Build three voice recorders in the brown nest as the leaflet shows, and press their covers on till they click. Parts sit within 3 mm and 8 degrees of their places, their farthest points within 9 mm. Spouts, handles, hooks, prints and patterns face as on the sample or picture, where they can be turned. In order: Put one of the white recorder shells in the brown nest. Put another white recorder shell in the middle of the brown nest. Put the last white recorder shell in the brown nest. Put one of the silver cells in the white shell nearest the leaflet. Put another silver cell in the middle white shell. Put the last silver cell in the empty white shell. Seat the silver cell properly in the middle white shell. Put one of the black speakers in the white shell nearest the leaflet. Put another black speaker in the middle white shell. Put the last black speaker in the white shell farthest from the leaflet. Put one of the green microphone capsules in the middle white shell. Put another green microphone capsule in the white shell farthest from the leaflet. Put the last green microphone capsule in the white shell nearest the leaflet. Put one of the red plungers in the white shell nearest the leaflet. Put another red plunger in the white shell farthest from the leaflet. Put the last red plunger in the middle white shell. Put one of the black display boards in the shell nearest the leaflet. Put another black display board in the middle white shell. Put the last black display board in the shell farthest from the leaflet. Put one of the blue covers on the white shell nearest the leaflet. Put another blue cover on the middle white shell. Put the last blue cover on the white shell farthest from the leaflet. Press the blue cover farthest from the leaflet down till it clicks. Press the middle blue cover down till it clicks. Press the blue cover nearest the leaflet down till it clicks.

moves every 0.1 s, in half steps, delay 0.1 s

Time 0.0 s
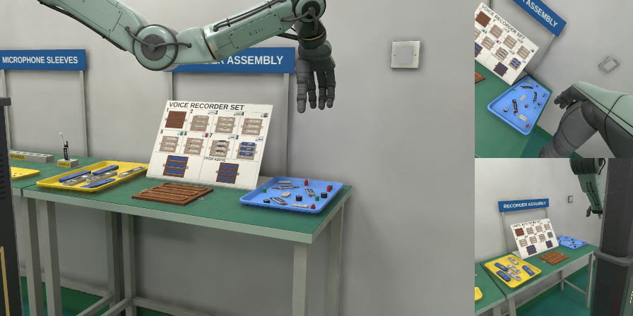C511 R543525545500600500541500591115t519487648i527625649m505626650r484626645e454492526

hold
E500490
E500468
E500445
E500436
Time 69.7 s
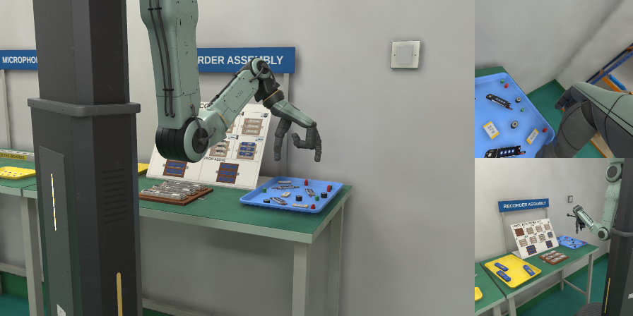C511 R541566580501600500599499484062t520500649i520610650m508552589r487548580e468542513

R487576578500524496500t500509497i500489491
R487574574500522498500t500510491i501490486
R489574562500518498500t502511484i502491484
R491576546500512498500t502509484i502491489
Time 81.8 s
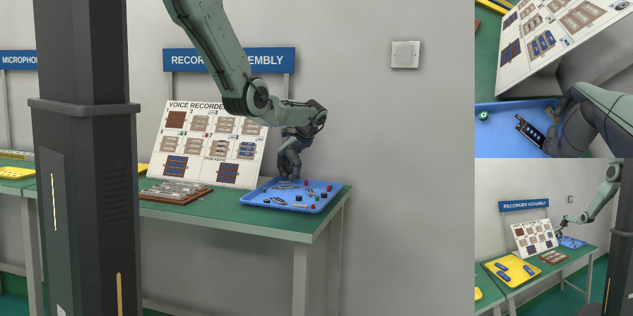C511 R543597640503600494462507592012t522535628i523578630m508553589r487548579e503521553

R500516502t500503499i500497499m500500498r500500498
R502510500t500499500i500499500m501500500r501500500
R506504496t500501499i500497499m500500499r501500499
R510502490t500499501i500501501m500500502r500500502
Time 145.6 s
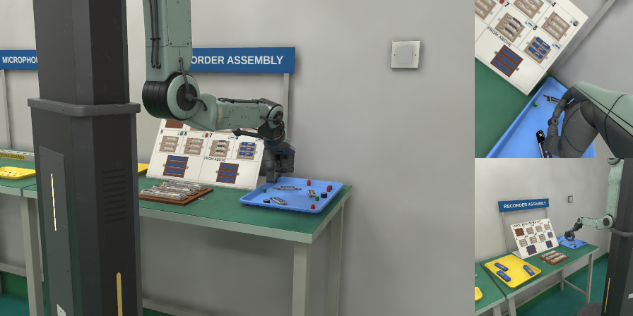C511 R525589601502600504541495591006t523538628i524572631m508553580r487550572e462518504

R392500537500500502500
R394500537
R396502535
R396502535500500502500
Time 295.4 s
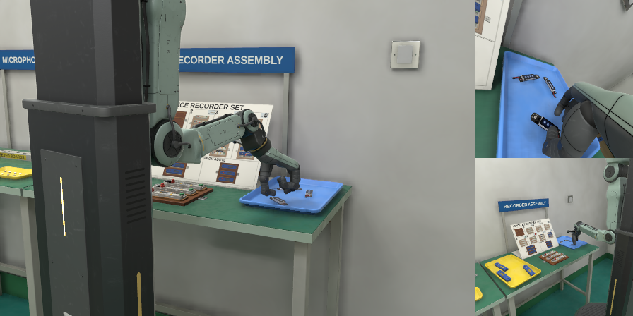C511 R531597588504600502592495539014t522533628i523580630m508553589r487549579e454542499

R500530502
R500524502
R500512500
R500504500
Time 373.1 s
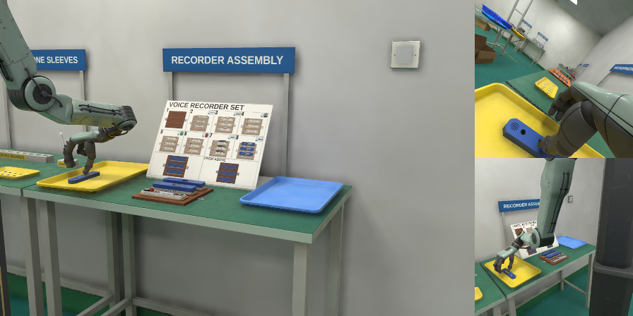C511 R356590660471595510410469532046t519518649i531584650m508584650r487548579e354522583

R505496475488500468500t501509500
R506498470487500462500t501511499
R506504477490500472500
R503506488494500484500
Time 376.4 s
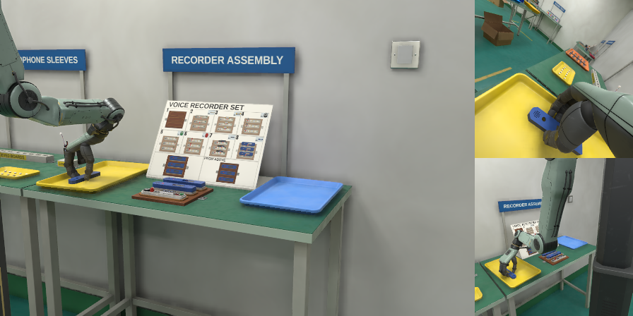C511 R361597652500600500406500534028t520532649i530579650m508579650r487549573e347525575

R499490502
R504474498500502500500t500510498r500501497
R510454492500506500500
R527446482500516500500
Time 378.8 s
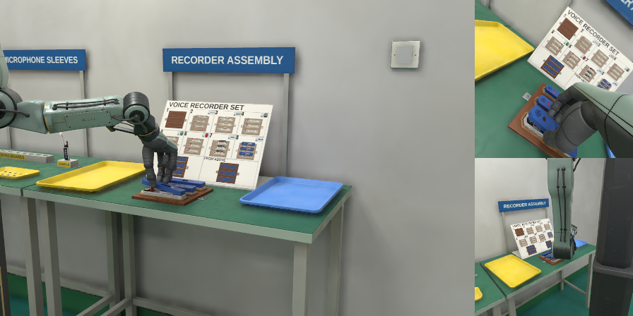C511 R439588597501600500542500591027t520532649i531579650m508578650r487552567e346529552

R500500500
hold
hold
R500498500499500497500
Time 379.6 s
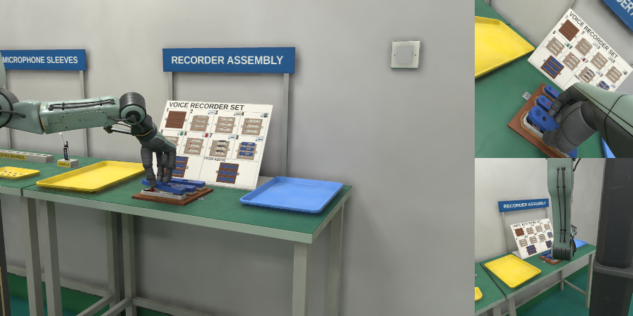C511 R439587597507600500540497592027t521532649i531579650m508577650r487552567e343529551

R498500499502498489500
Rt500510498
R500500500
hold
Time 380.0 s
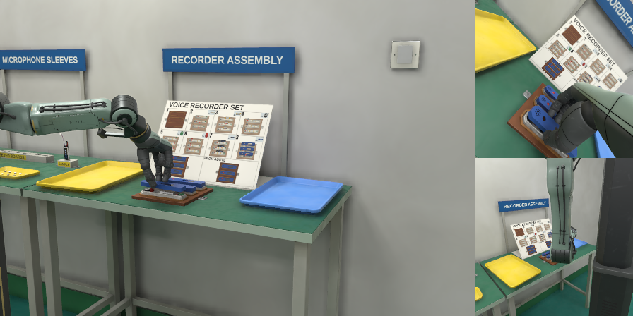C511 R438587597515599501538493592027t520532649i531579650m508577650r487552567e338530550

hold
hold
R500504500499498497500
R499510502499500494500
R499514502501500496500
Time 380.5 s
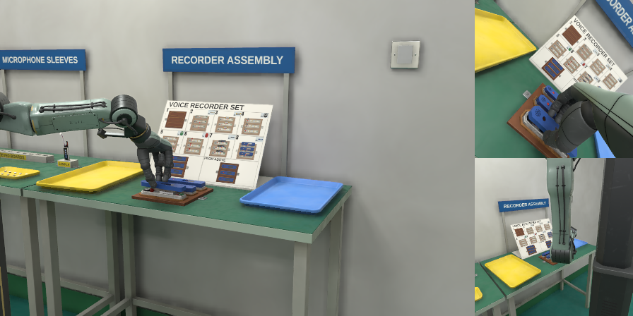C511 R438587597516599501537493593027t520532649i531579650m508577650r487552567e338530550

R500514500
R500512500
R500510500
R500508500
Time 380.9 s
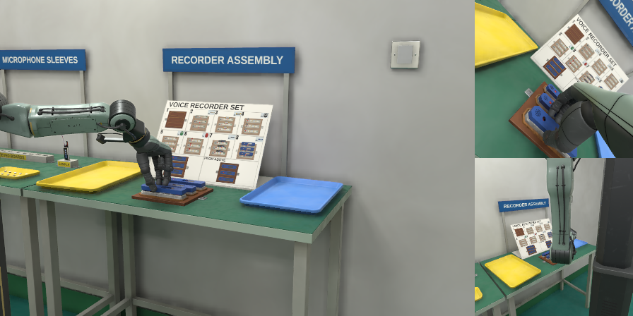C511 R438590597518598502537492593027t520532649i531579650m508577650r487552567e337530550

hold
R498502499
hold
hold
hold
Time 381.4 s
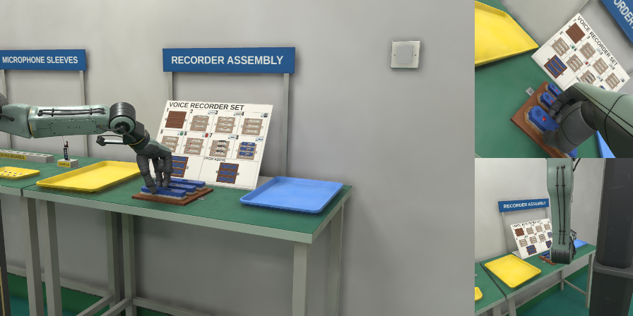C511 R438592597518598502537492593027t520532649i531579650m508577650r487552567e337530550

hold
R500502500t500505499i500498500m500497499
Rt500501500i500499500m500499500
Rt500499500i500501500m500501500
hold
R500502500t500499500i500501500m500501500
Rt500499500i500502500m500501500
Rt500496500i500504500m500504500
R500498500m500505500
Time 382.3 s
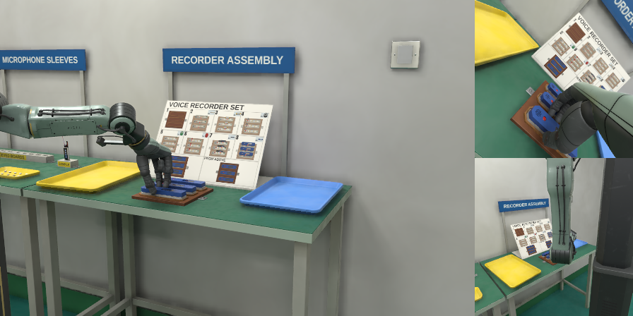C511 R438592597518598502537492593032t520530649i531581650m508580650r487552567e337530550

R500492500t500498500i500502500r500499502
R502484501r500498506
R504480501498500506500t500501500r500497508
R509480501498500513500r500498508
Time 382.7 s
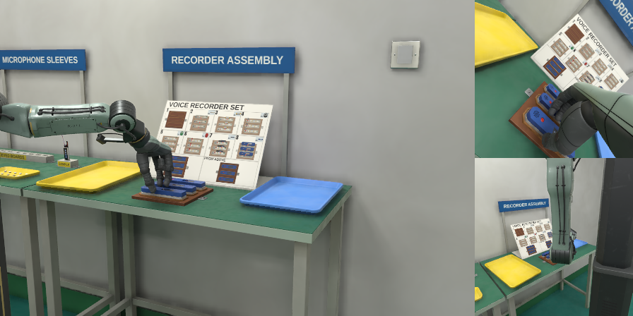C511 R438590597517598501537492593038t520527649i531584650m508584650r487550571e337530550

R513488502499500519500r500499506
R514498500499500523500r500500504
R512498501498500518500
R507498500499498509500
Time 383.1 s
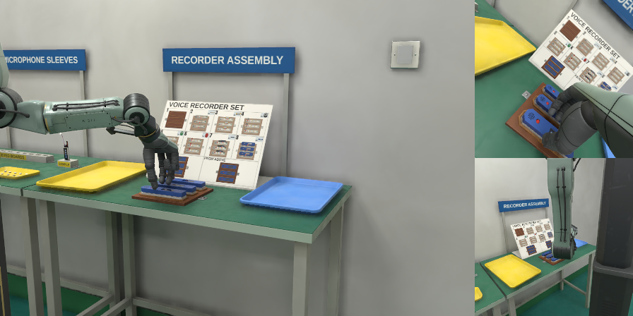C511 R440588597503600500538499593038t520527649i531584650m508584650r487548579e346529552

R502498501499498504500r500500501
hold
R498500499
Rt499503500i500498500m500497500
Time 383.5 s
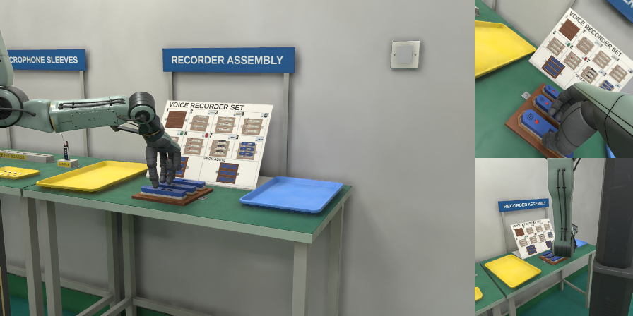C511 R441587598500600500537500593038t520527649i531584650m508584650r487549580e350528552

Rt499506500i500495500m500494500
Ri500495500
Rt500505500i500495500m501494500
Rt500505500i500495500m501494500
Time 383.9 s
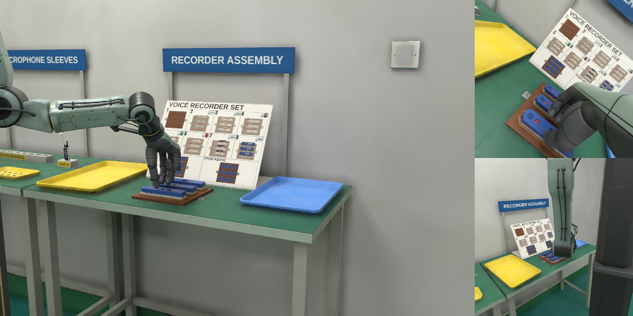C511 R441588597500600500537500593028t519532649i531580650m508579650r487549580e350528552

Rt500505500i500495500m500494500
Rt500505500i500495500m500494500
Rt500505500i500495500m500494500
Rt500505500i500494500m500494500
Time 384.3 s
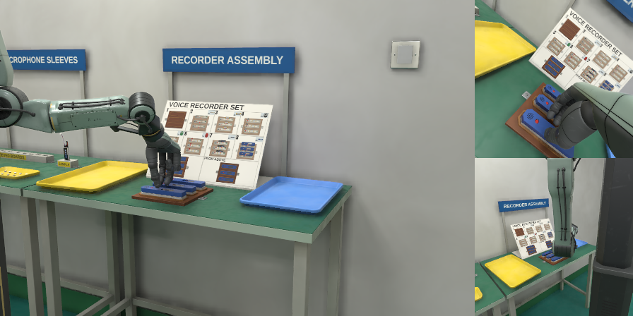C511 R441588597500600500537500593015t519539649i531574650m508571650r487549580e350528552

Rt500505500i500494500m500494500
Rt500505500i500494500m500494500
Rt500505500i500494500
Rt500506499i500494499m500497499
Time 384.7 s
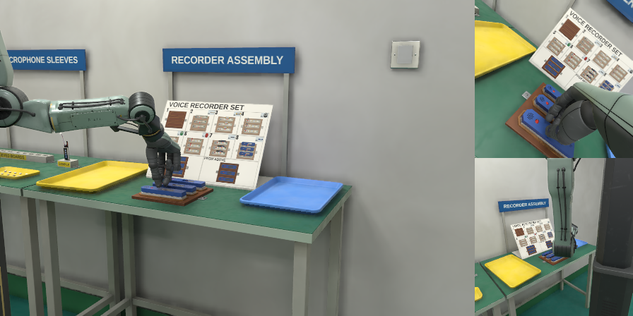C511 R441588597500600500537500593001t520545649i531566650m508564651r487549580e350528552

Rt500502499i500498499
Rt500505498i499498499m500497498r500500499
Rt501508498i499497499m499495498r500500496
Rt501512496i498495498m499494497
R500502500t501507498i499497499m499496498r500500496
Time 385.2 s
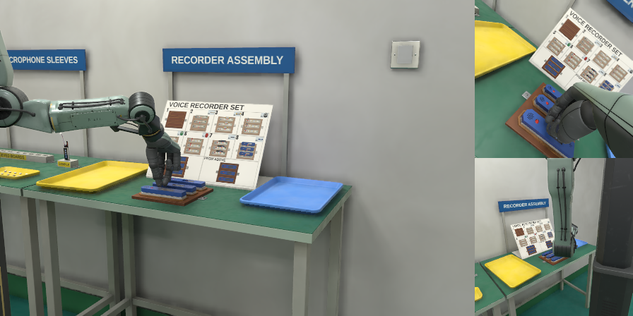C511 R441588597500600500537500593000t520549648i531562649m508561649r487549578e350528552

R500508500t500501500i500499500m500499500r500500497
R500514500r500500497
R500518500i500499500r500501497
R500520500t500502499m500499499
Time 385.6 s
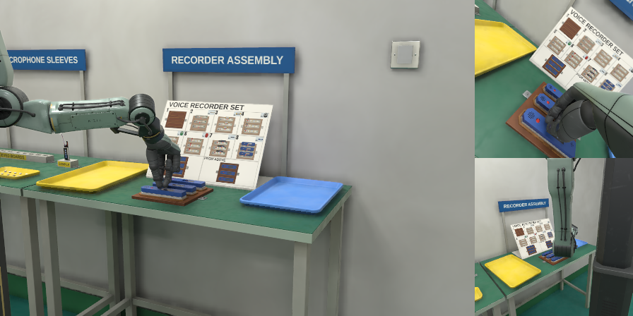C511 R441589597500600500537500593000t520549648i531562650m508561650r487549574e350528552

R499528502t500507498i499497499m500497498r500501500
R499532502t501511496i499495498m499495497r500501499
R500534500r500501498
Rr500501497
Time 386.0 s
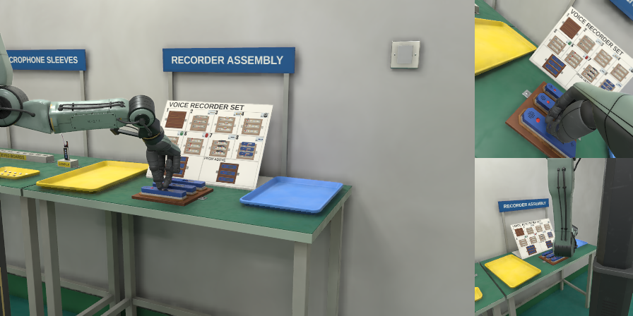C511 R441590597501600500537500593000t520549648i531562650m508560649r487550572e350528553

R497534501m500496498r500501497
hold
R497532501
R497524501t500508498i499497499m500500499r500499502
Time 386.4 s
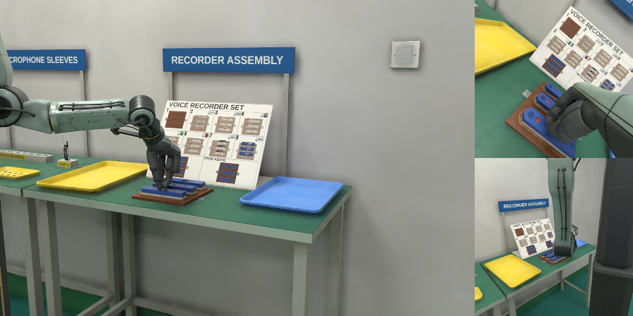C511 R441590597500600500537500593000t521549648i531562650m508559648r487551568e351528553

R497514501t499501500i500502500m500505501r500498507
R497504501t499495500i500505500m500508501r500497509
R499496502t499494500i500506500r500498508
R501488506t499493501i500506501r500499505
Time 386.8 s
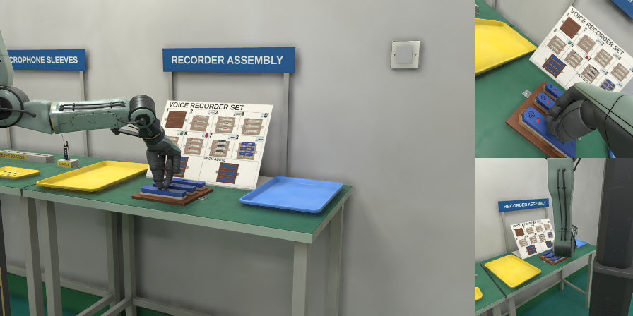C511 R441590597500600500537500593000t520550648i531563649m508564649r487549574e350528552

R504482512t500499501i500500501m500499501
R512486528t500503500i500496500m500496500
R520494545t500505500i500494500m500495500
R523498552i500497500m500499500
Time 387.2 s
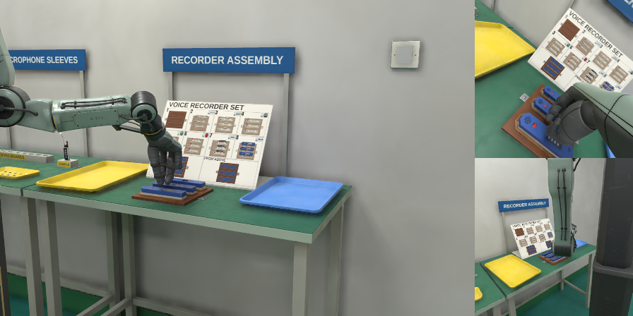C511 R442587601500600500537500593001t519545649i531566650m508566650r487548579e352528553

R522502549t501504499i499498499m500499499
R515506535t501508497i499496498m500496498r500501497
R508510517t501512495i499494497m500493497r500500496
R501512506t501508498i499495499m500496499
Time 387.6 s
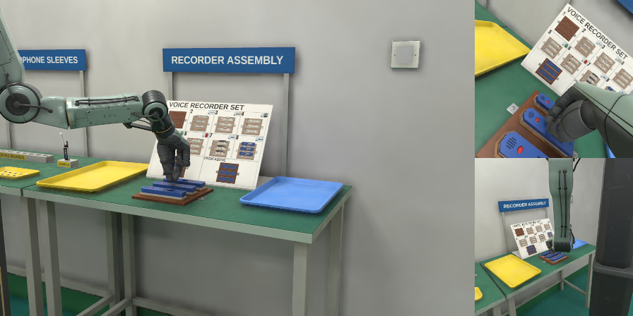C511 R447587611500600499537501593000t519550648i530563650m508563649r487548579e358526557

R500512500t500501500i500499500m500499500r500500497
R500516500r500500497
R500520500r500501497
R498526499t501506498i499497499m500497499r500501498
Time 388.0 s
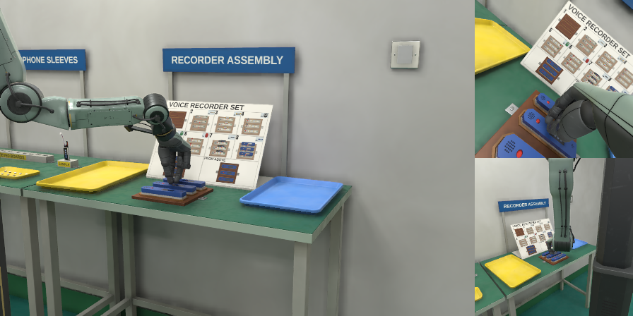C511 R447589612500600500537500593000t520550648i531562650m508562649r487548574e359526557

R498534499t501511496i498495498m499495497r500501498
Rr500501497
hold
Rr500501497
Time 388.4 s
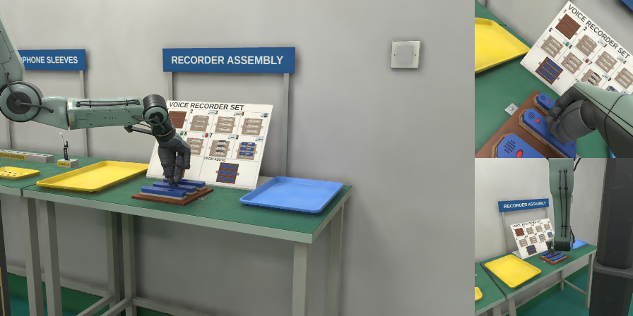C511 R447590612500600500537499593000t520550648i530562650m508561649r487550571e359526558

hold
Ri499495498r500501499
R498524499t501507498i499497499m500499499r500500502
R498514499t501500500i500502500m501503501r500499506
R498504499t500495501i500505500m501506501r500498510
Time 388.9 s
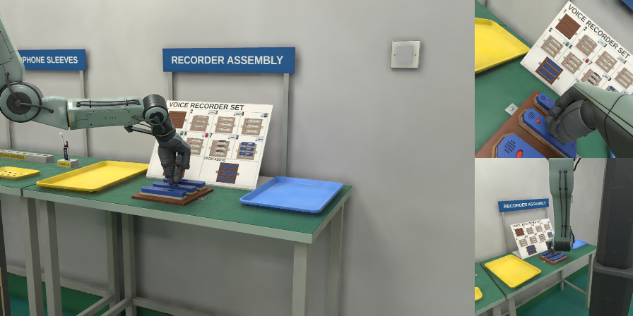C511 R447590612500600500537500593000t520550648i530562649m507561648r487551569e359526557

R498496499t500494501i501506500m501506501r500498508
R501486503t500493502i501506501r500499506
R504482512t500499501i500500501m500498501
R511488530t500505500i500496500m500495500
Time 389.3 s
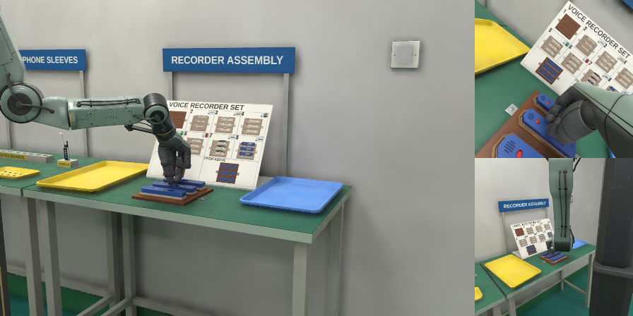C511 R447588612500600500537500593003t519545649i531568650m508567650r487548579e358526557

R520496545i500494500m500495500
R524498553t500504499i500498499m500498499
R522500549t501507498i499497499m499497499r500500498
R514506533t501511496i499495498m499494497r500500496
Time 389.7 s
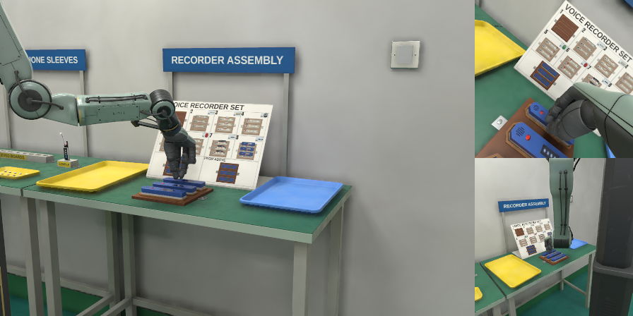C511 R451587621500600499537501593000t520549649i531563650m509563650r487548580e364524561

R506510516t501510497m499495498
R501512506t500503499i500498500m500498499r500500496
R502512501i499499500r500500497
R500516500r500500497
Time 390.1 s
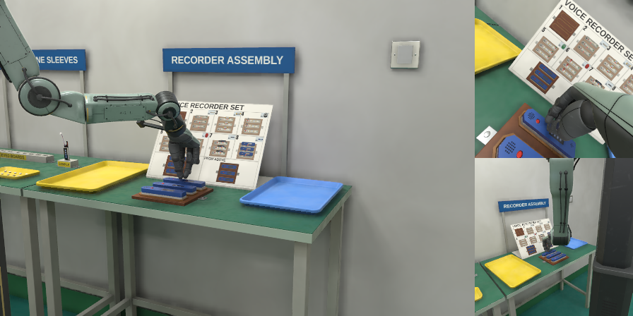C511 R453589626500600499537500593000t520551648i531563650m508562650r487548576e367522564

R498520499t500505498i499498499r500501498
R498528499t501510497i499496498m500495498r500501498
R498534499t501513496i499495498m500494497r500501498
R498534499i499495498r500501497
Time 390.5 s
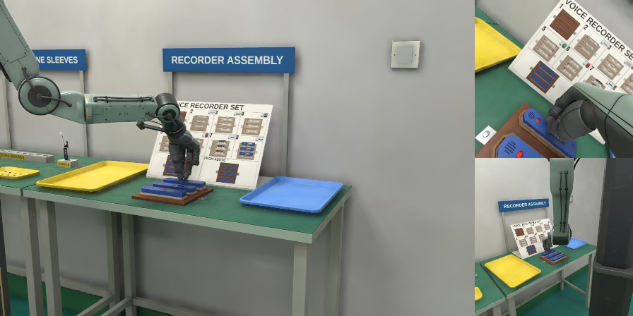C511 R453589626500600500537500593000t520550648i530563650m508562650r487549573e368522564

Rr500501497
Rt500511496m499496498
Rt500510496r499501498
R497532501i499496498
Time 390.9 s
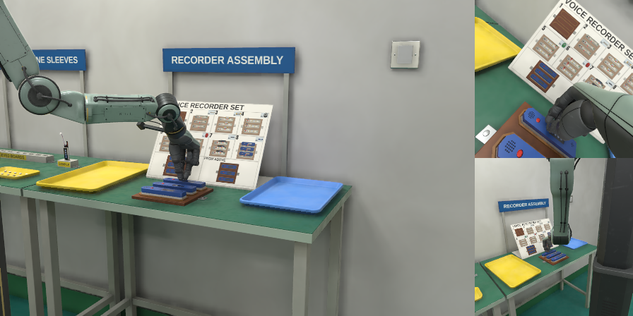C511 R453590626500600500537500593000t521551648i531562650m508561649r487551569e368522564

R497524501t500506498i499498499m500498499r500500502
R497514501t499499500i500502500m500503500r501498507
R497504501t499494501i500504501m500506501r501498509
R497494501t499493501i500504501r500499507
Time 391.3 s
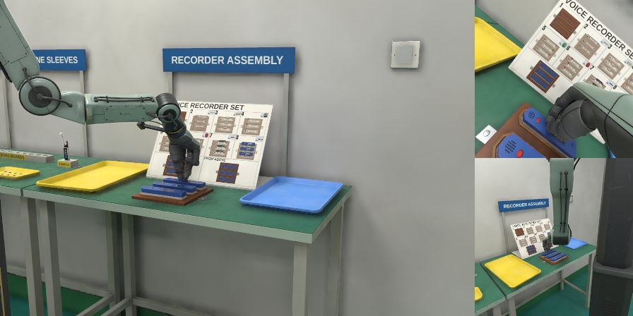C511 R453590626500600499537501593000t520551648i531563649m508563649r487550573e368522564

R498486499t499493501r500499505
R500474493t500497500m500501500
R506458473500502500500t500497500i500504500m500504500
R513444453500504500500t500494500i500507500m500507500
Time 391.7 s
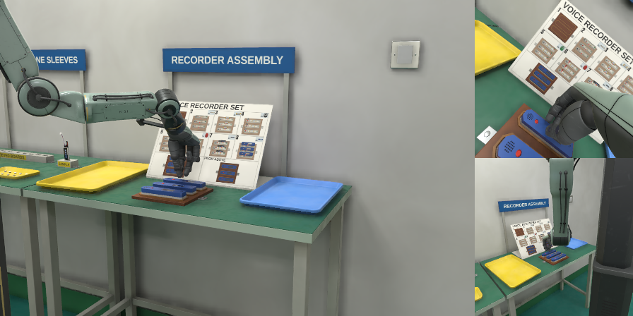C511 R453585624500600500537500593004t519544649i531567650m508567650r487548579e367522564

R520434429t500491500i500510500m500510500
R524432412500504500500t500489500i500511500m500511500
R524438412t500489500i500511500m500511500
R520446424499504502500t500491500i500509500m500509500
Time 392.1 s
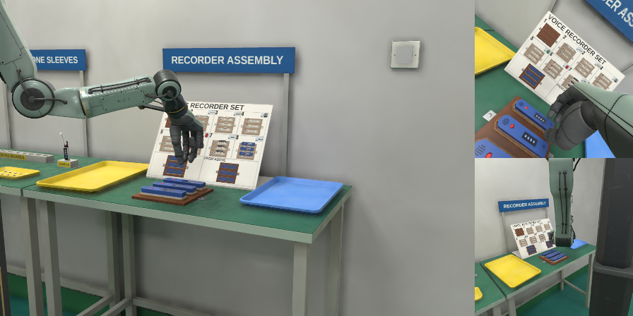C511 R458571608501600500540499592026t519534649i530578650m508579650r487548579e367523559

R514464451
R507482476
hold
R501498498
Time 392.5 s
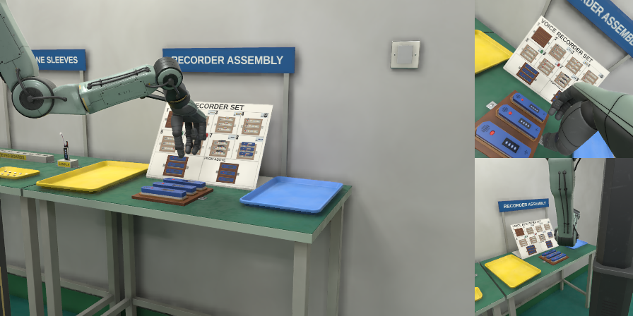C511 R460564599500600500541500591039t519527649i530585650m508586650r487548579e369523555

hold
hold
hold
hold
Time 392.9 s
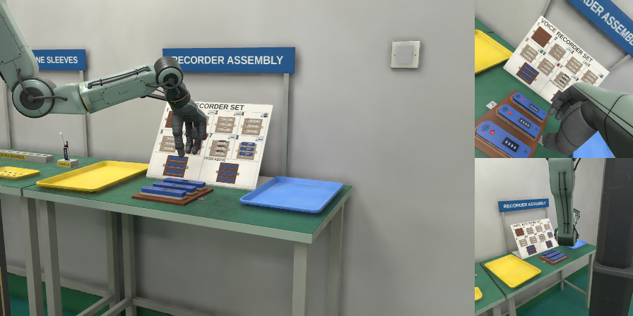C511 R460564599500600500541500591040t519527649i530586650m508586650r487548579e369522555

hold
hold
hold
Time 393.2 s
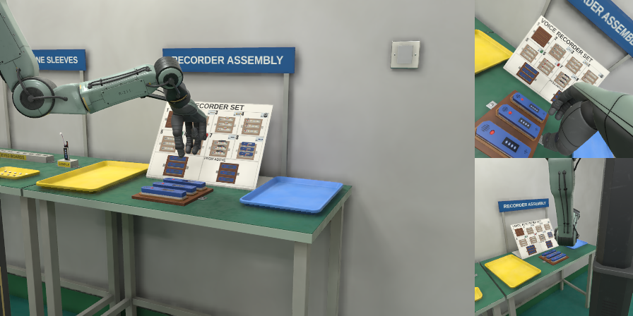C511 R460564599500600500541500591040t519527649i530586650m508586650r487548579e369522555

hold
hold
hold
hold
hold
hold
hold
hold
hold
hold
hold
hold
hold
hold
hold
hold
hold
hold
hold
hold
hold
hold
hold
hold
hold
hold
hold
hold
hold
R500500500
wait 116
done
